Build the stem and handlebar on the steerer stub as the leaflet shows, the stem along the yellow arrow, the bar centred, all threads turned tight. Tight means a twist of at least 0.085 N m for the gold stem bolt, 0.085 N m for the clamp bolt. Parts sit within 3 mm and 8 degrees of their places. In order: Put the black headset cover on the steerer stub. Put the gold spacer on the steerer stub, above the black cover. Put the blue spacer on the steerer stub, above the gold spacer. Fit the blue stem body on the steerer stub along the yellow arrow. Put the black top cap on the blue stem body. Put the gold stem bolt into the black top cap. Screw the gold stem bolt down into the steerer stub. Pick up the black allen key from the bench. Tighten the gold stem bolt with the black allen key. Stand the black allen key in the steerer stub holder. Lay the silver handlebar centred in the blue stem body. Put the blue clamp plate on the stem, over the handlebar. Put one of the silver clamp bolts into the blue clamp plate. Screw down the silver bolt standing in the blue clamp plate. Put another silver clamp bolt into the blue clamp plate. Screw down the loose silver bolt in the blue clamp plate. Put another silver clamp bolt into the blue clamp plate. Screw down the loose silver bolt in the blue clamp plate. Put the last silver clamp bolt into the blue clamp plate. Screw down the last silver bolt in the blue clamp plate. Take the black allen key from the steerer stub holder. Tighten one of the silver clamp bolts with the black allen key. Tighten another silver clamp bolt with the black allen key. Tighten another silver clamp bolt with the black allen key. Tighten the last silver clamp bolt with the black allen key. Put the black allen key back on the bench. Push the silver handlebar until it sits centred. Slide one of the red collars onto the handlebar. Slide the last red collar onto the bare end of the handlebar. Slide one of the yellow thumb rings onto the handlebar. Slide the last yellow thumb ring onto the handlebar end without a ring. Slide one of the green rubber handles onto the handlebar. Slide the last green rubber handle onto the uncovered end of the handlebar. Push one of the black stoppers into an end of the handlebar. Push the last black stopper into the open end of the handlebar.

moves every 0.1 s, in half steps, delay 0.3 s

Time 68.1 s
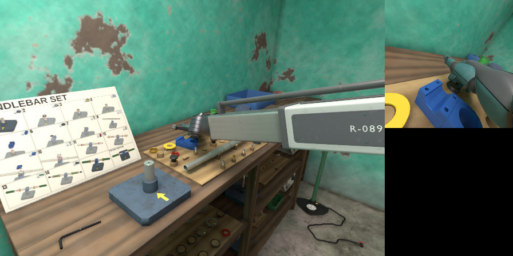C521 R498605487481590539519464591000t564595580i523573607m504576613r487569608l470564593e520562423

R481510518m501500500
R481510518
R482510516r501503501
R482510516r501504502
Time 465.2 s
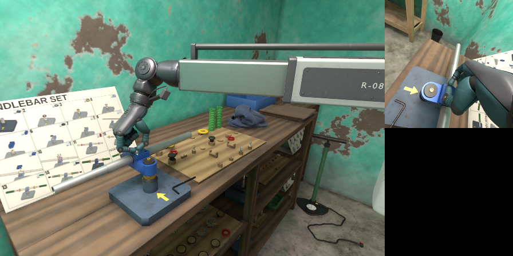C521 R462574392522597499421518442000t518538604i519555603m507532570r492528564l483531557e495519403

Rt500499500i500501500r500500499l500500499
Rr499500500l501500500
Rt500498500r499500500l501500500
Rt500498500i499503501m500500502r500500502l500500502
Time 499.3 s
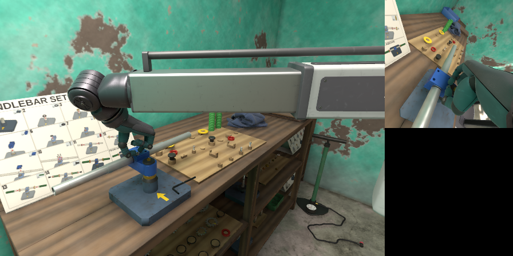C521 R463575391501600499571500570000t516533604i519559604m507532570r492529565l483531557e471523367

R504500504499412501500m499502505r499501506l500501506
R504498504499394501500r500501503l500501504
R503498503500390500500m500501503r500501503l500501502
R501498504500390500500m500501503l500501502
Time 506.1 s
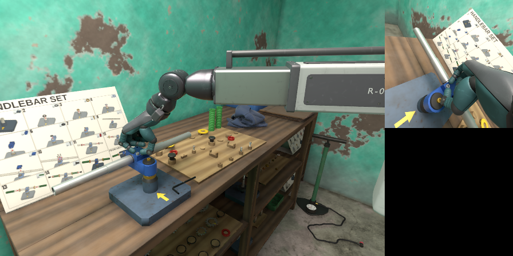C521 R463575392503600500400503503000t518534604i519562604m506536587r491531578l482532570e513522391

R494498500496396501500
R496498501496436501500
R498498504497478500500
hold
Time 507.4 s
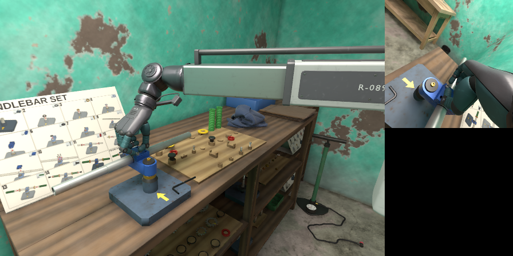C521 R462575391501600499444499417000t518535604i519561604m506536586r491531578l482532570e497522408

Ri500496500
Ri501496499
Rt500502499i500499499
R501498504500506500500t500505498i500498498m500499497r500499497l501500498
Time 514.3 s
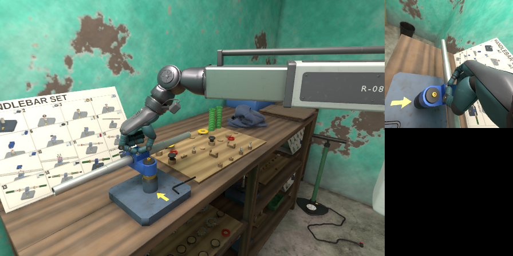C521 R463575392502600498401502489000t517538604i520555603m507533577r491529571l484530561e513522392

R501500499503600500500r500500496
R501500499503600500500m500500497r500500496
R500500500503600500500
R499500499503600500500
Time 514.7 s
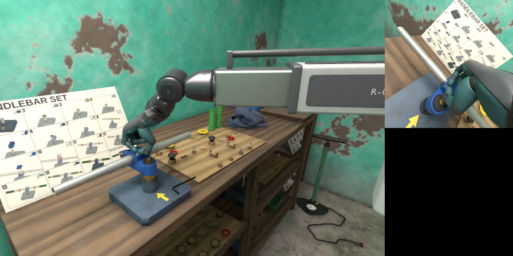C521 R464575392502600498420503561000t517538604i520555603m507531573r492529567l484531557e512522375

R499500499501600499500t502504498m500501498r500500497
R497500500501594499500
R499500501503560497500
hold
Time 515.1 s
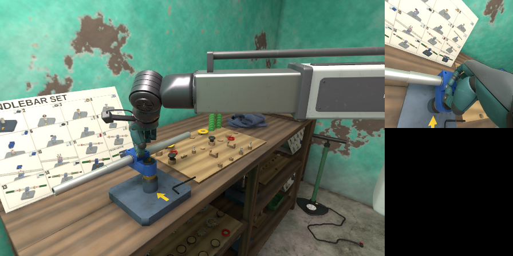C521 R464575391501600498484502599000t517538604i520555603m507532571r492528565l483531557e497522363

hold
hold
Rt501502499i500498499r500500499
Rt499500500i500500499r500500501l500500501
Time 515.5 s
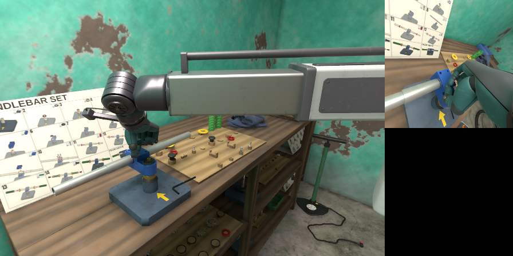C521 R464575391502600500510500600000t517538604i520555603m507532569r492528565l483531556e490522362

Rt500499500i500501500r499500500l500500499
Rr500500499l501500500
R500500503t501498501i500502501r500500499l501500500
hold
Rt500495501i499504501
Rt500496500i499505501m500501506r500500503l499500504
Rt500499499m500502509r500500505l499500505
Rm500502509r499502509l499500510
R500500503499478501500m500501506l500500505
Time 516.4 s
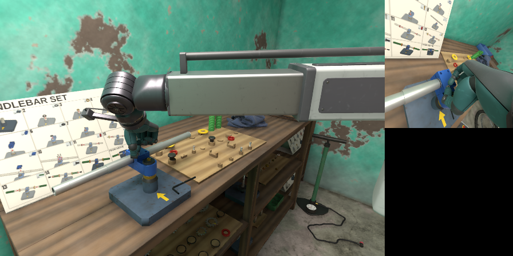C521 R464575391502600500510500600000t517534605i519558604m507532570r492528565l484531556e489522362

R501500504497438500500m500501504r500501504l500501508
R503500506497410500500m500501503r500501503l500501506
R503500506499400501500m500501503r500501503l500501502
R500498506500400503500m500501503l500501502
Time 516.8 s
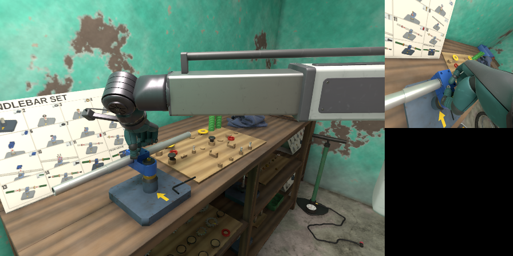C521 R463575391502600499496501600000t518534604i519562604m507534580r491530574l482531564e495522363

R500498506500400503500m500501503l500501502
R500498506497400503500m499501504
R498498507497400503500
R496498507497400503500
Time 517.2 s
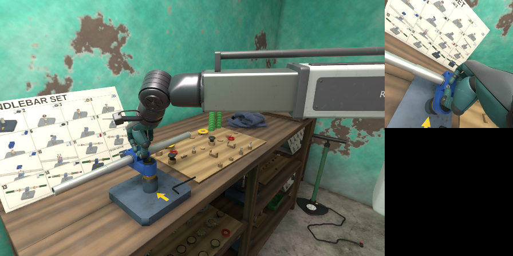C521 R464575392503600499430502571000t518534604i519562604m507535583r491531577l482532568e511522373

R497500506497400503500l500500501
R496498504497400503500
R494498503496400501500
R494498503496400501500
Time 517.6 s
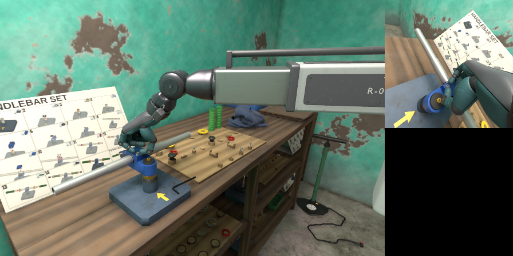C521 R463575392503600500400503503000t518534604i519562604m506536586r491531578l482532570e513522390

R496498501496400501500
R497498500497422500500
R499498501497462500500
hold
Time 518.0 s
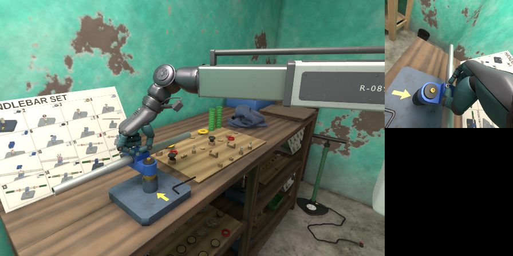C521 R462575392501600500425501434000t518534604i519562604m506536586r491531578l482532570e501522406

hold
R500500503
R505492511500502500500t500497500i499503500
R516474529500506500500
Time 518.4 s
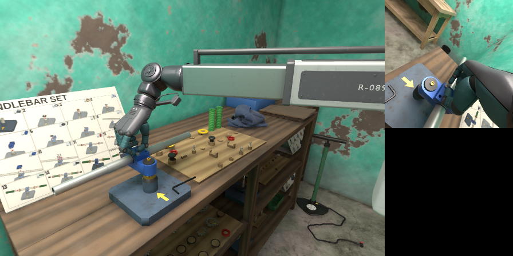C521 R461575392501600499445500417000t518534604i519562604m506536586r491531578l482532570e497522408

R531458551500512500500
R544452568499516499500
R552456582499522499500
R555468591500526500500
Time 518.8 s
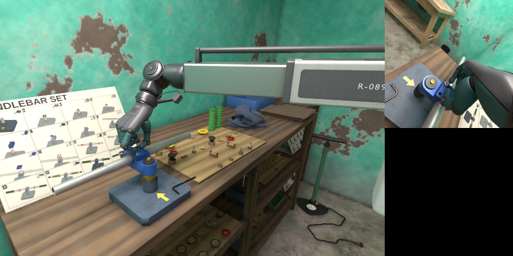C521 R464571396501600499442500418003t518532604i518564604m506536587r491531578l482532570e501518413

R558482594500528500500
R559492595501532499500
R559498595501532499500
R559502595500532500500
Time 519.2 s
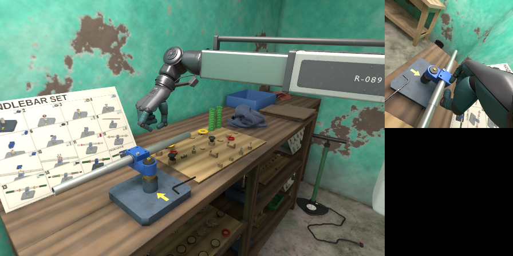C521 R475563414500600498429499430004t518531604i518564604m506536587r491531578l482532570e516512426

R559514593501532499500
R555532588501528499500
R548554578501522499500
R540574566501518499500
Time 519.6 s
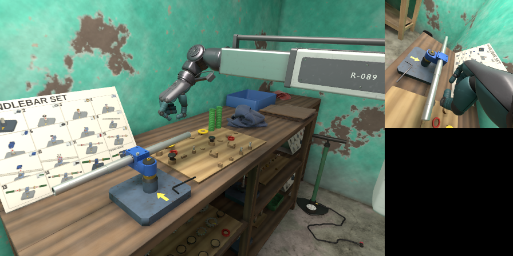C521 R488563435500600498414499450004t518531604i518564604m506536587r491531578l482532570e531513439

R535588555501514499500
R531594548501510501500
R524586538501506501500
R515570522501504499500
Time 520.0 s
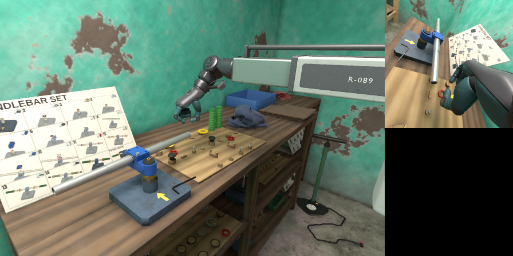C521 R498576451501600498407500465004t518531604i518564604m506536587r491531578l482532570e541526448

R505546509
R501520504
hold
hold
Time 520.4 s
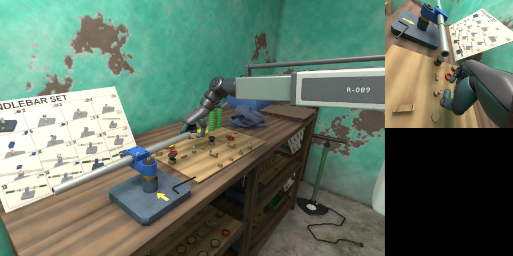C521 R502594457501600498405500469004t518531604i518564604m506536587r491531578l482532570e544539452

hold
hold
R500518500t500501500i500499500
R500534500t500502499i500498499m500500499r500500499l501500500
R501526501t500501500i500499500m501500500r500501500l500500501
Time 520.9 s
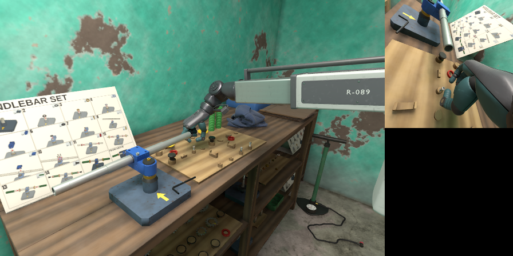C521 R502595457501600499405501469004t518531604i518564604m506536587r491531578l482532570e544539452

Rt500504500i500497500r500501500
Ri501496500m500500501r500499500
Rr500499500
Rt500503500i501496499
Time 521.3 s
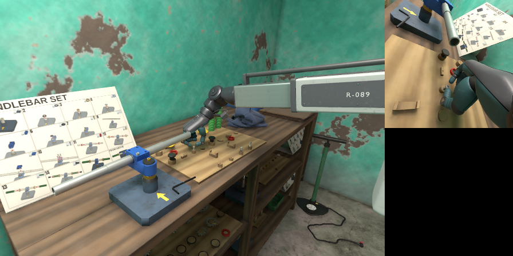C521 R502600457501600499405501469001t518533604i518563604m507536586r491532578l482532570e544544452

Ri500496499
Rt500502500i500496499
Rt500502500i500496499
Rt500503500i501496499
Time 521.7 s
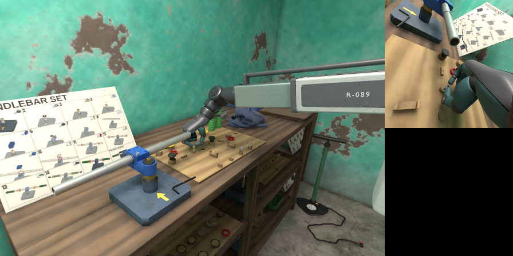C521 R502600457501600499405501469000t518537604i519558603m506536587r491531579l481532571e544544452

Rt500500499i500499499m500500499r500500499l501500500
Rt501503497i501497498m500499496r500499496l501500497
Ri501496497m500498496l502499496
Rt501505498i501496498m500498496r500499496
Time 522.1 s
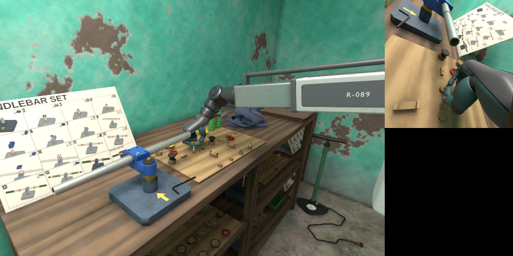C521 R502600457501600499405501469000t518538604i519555603m506536587r491531579l481532571e544543452

Rt500505498m500498496r500499496l502500496
Rm500498496r500499496l502500496
Rm500499496r500499496
Rm501499496r500499496l501499496
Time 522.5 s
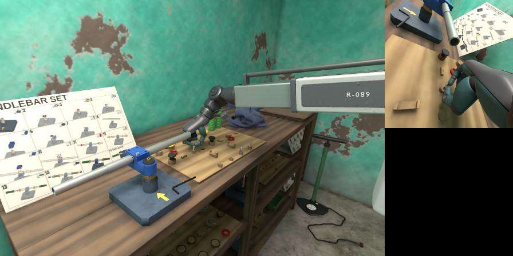C521 R502600457501600499405501469000t518538604i520555603m506534582r492530574l483531566e544544452

R501492501i500495497m501499496r500499496l500499496
R501484501m500499496r500499496
R501480501t500505497i501495497m500499496r500499496l500500498
R500480503m500499496r500500496l500501498
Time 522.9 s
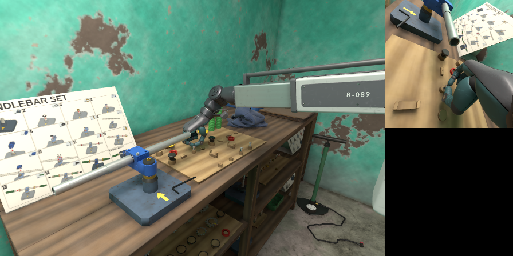C521 R502599457501600499405501469000t518538604i520555603m507533577r492529570l484530561e544543452

R499488501
Rm500500497r500500497
hold
Rm500501498r500500497l501500500
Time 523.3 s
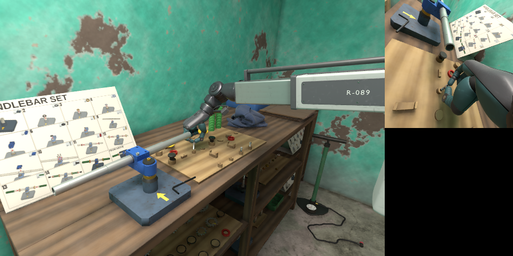C521 R502595457501600499405501469000t518538604i520555603m507531572r492528566l483531557e544540452

R501496501
R497476497
R493452490
R485428481499498501500
R477410472499496501500
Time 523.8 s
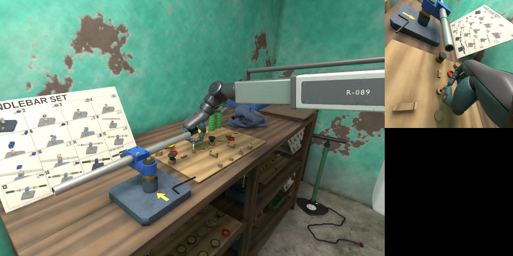C521 R502595457501600499405501469000t518538604i520555603m507532570r492528565l483531557e544540452

R474402467500496500500
R472404464500496500500
R462416453500494500500
R452430443499492501500
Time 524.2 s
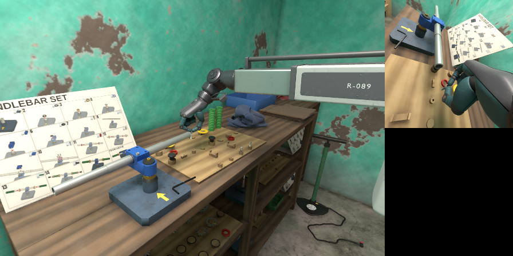C521 R498577452500600499406500467000t518538604i520555603m507532570r492528565l483531556e540522447

R444454432499490501500
R439476423497486500500
R435490419497486500500
R435498419500486500500
